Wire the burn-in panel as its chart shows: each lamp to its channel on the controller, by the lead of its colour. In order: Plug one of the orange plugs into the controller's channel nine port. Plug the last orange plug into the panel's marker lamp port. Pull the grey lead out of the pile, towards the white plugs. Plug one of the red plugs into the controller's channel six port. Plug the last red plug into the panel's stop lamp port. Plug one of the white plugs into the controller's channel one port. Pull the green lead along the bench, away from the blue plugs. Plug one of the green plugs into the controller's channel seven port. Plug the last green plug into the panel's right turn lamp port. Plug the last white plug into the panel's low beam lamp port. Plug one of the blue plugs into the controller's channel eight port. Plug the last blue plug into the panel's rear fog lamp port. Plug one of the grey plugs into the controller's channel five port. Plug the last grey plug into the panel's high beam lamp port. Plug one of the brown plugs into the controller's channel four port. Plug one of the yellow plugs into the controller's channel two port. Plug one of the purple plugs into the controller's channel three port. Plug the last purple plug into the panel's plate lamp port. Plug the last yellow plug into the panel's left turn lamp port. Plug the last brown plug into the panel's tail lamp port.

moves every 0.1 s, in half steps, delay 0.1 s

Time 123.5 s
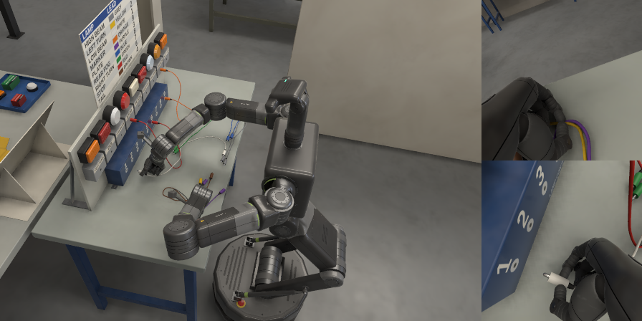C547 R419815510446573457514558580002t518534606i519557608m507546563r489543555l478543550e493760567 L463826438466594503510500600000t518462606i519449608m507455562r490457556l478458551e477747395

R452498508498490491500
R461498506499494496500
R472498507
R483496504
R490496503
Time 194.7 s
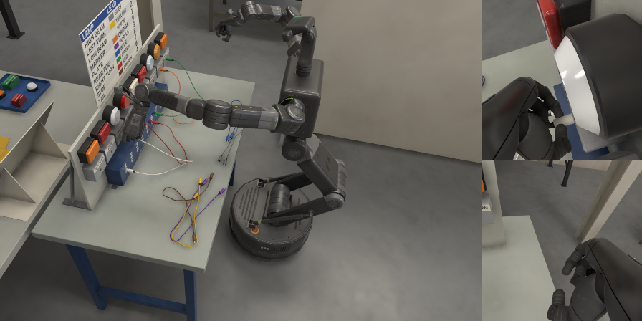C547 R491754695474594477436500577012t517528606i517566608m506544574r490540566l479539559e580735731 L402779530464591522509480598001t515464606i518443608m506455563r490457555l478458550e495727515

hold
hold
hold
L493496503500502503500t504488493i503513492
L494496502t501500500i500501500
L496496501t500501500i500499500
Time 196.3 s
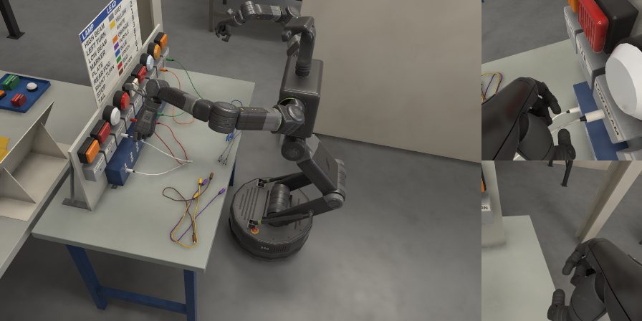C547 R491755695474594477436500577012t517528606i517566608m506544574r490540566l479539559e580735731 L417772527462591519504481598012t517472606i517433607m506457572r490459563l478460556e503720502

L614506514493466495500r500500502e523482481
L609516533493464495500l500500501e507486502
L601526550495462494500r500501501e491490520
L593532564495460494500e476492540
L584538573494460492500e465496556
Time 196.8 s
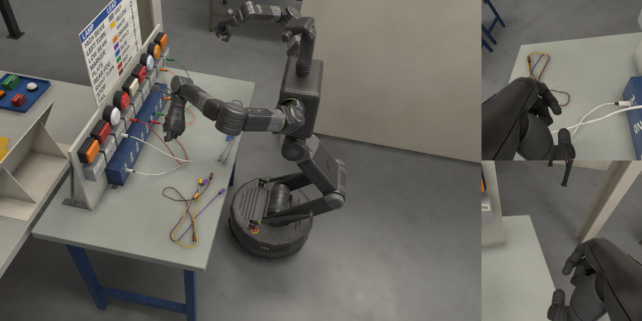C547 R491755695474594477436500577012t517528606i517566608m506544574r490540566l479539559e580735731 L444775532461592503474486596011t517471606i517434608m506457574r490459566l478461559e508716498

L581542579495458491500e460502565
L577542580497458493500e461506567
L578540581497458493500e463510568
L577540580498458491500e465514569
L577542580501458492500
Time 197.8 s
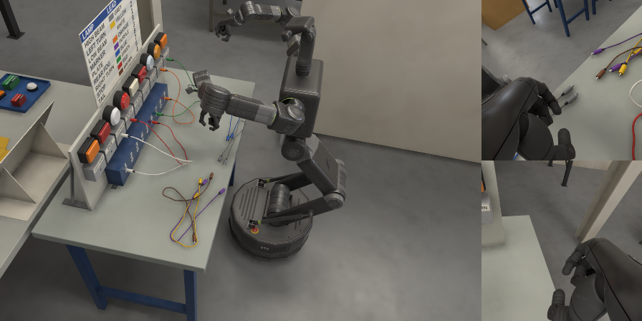C547 R490755695474594477436500577012t517528606i517566608m506544574r490540566l479539559e580735731 L485795570480595476416496555011t517472606i517434608m506457574r490460566l478461559e492722530

L576548575505462493500e486530550
L572552573506464495500e488534548
L567556567506468495500
L558558559505472496500
L542546543503482497500
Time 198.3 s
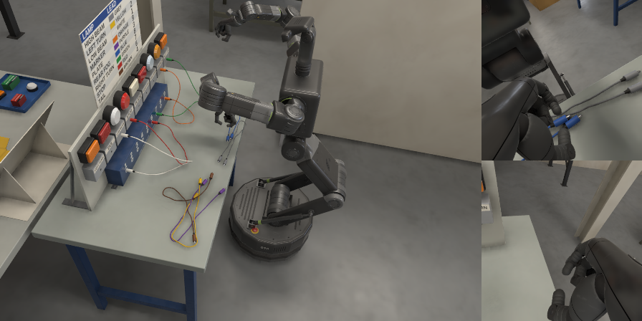C547 R490755695474594477436501577012t517528606i517566608m506544574r490540566l479539559e580735731 L504808589492596473403499526011t517472606i517434608m506457574r490460566l478461559e489730543

L530534527503490497500
L516518513
hold
hold
hold
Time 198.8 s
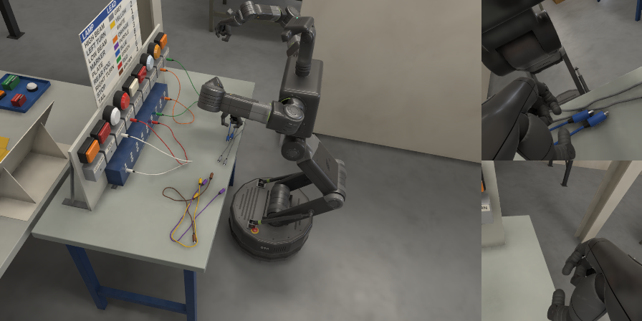C547 R490755695474594477436501577012t517528606i517566608m506544574r490540566l479539559e580735731 L511816595496596474401500517011t517472606i517434608m506457574r490460566l478461559e488735548

L497504480500496500500e497514477
L490512462500492500500e494526448
L485522446501488502500
L484528441501486502500
L489526458
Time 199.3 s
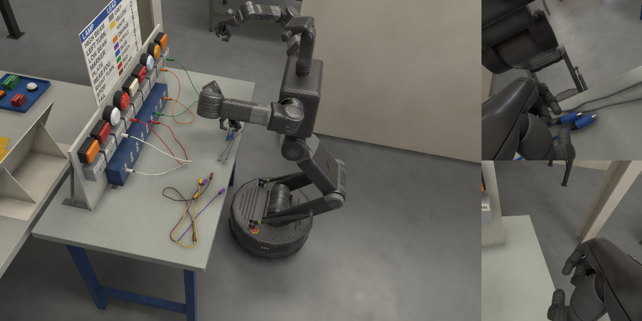C547 R490755695474594477436501577012t517528606i517566608m506544574r490540566l479539559e579735731 L509819589497597474401500512011t517472606i517434608m506457574r490460566l478461559e487739540

L494526477500496500500
L497516493
L493504498
L489500499
L486500498
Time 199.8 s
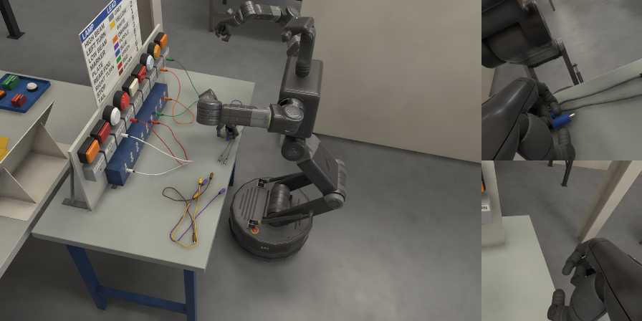C547 R491755696474594477436501577012t517528606i517566608m506544574r490540566l479539559e580735731 L506824583498597474400500508011t517472606i517435607m506457574r490460566l478461559e487742534

L486502501
L485504504
L484508505
L484512505i500499501
L490512503
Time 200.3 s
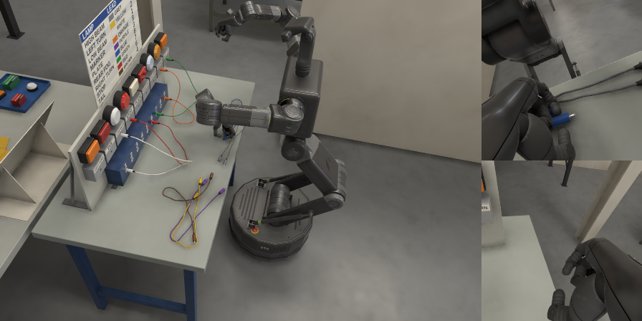C547 R490755695474594477436500577012t517528606i517566608m506544574r490540566l479539559e580735731 L502824584498597474400500508011t517472606i518435607m506457574r490460566l478461559e487743536

Li499499502
hold
hold
L499500498
L497494497i498500502
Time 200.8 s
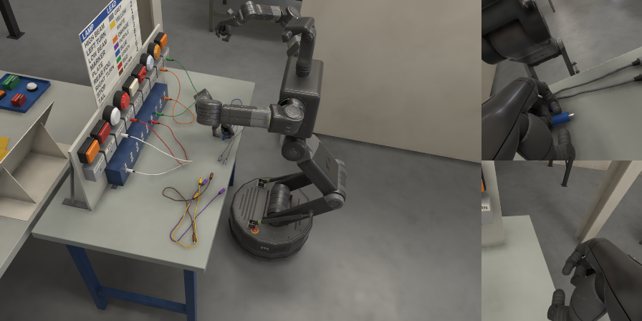C547 R491755695474594477436500577012t517528606i517566608m506544574r490540566l479539559e580735731 L501825585499597474400501508011t517472606i518434607m506457574r490460566l478461559e487744536

L492494496
L488496497
L486500501
L487502503i500501499
L488508507
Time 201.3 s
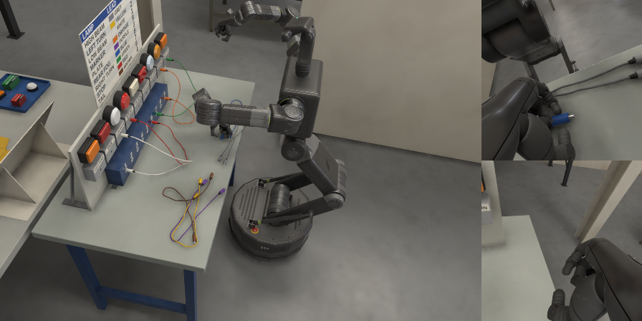C547 R490755695474594477436501577012t517528606i517566608m506544574r490540566l479539559e580735731 L499824585498597474400500508012t517472606i517434609m506457574r490460566l478461559e487743536

L488510507
L494508505i500500499
hold
hold
Lt501500500
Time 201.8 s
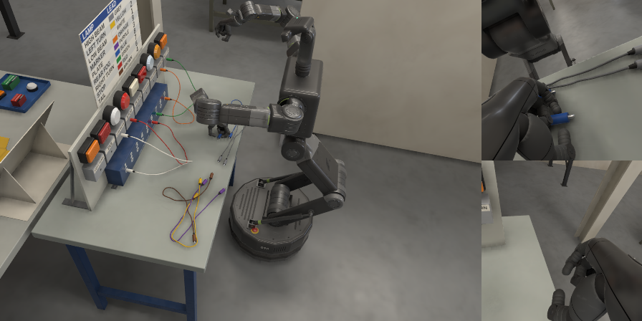C547 R490755695474594477436501577012t517528606i517566608m506544574r490540566l479539559e580735731 L496826586498597474400500508011t517472606i517434608m506457574r490460566l478461559e487745538

hold
Lm500499501
L502500499500508500500
L504500502500520500500
L508500504500530500500
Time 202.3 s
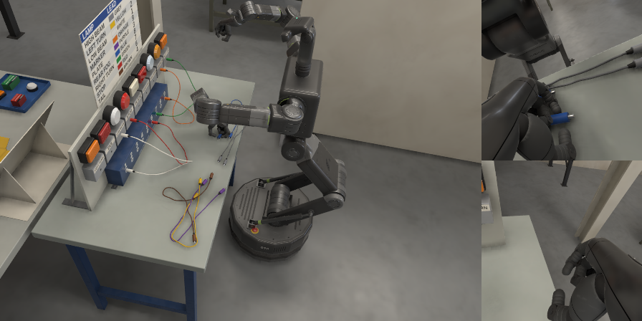C547 R490755695474594477436500577012t517528606i517566608m506544574r490540566l479539559e580735731 L496826586497597474401500512012t518472606i517434608m506456574r490460566l478461559e486745539

L509500505500534500500
L507500505500528500500t499500500
hold
L502498499500504500500t499501501
Lt499501501
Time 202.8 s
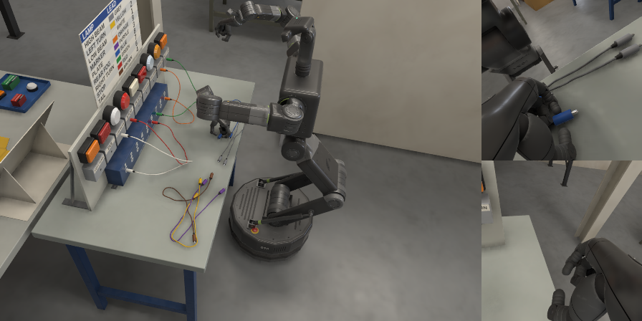C547 R490755695474594477436501577012t517528606i517566608m506544574r490540566l479539559e580735731 L497826588492597476405500532012t518472606i517434608m506456575r490460566l478461559e486744545

hold
L502500499
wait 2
L500502497
hold
Lt499501501
L503502497
hold
Lt499498500i500503500
L500502497t500495500i501505500
hold
Li501505500
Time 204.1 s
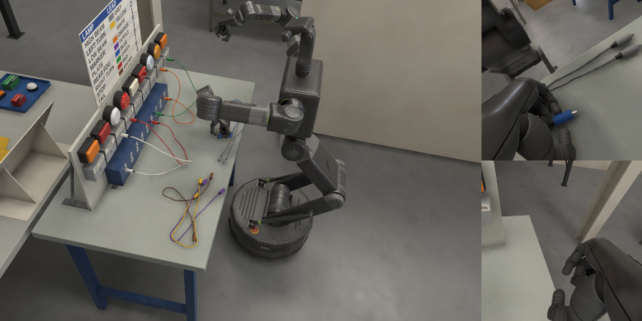C547 R490755695474594477436501577012t517528606i517566608m506544574r490540566l479539559e580735731 L497826588491597476405500532010t518471606i518436608m506456575r490460566l478461559e486744545

Li500505500
Li500505500
Lt500501500i499500500
Lt500494497i501506497m500501498r500500499l501499499
Lt501486493i502512492m500500497r500500497l501499498
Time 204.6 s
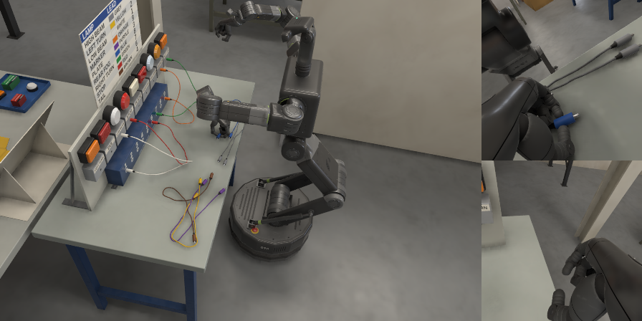C547 R491755695474594477436500577012t517528606i517566608m506544574r490540566l479539559e580735731 L497826588492597476405500532004t518468606i518442608m506456575r490460566l478461559e486744545

Lt502481490i504517489m500500497l501500497
Lt502483491m500500497r500500497l501500497
Lt502486493i503514492m500500497r500500497
Li503514493m500500497r500500497l500500498
Lt502484491i503516491m500500497r500500497l500500498
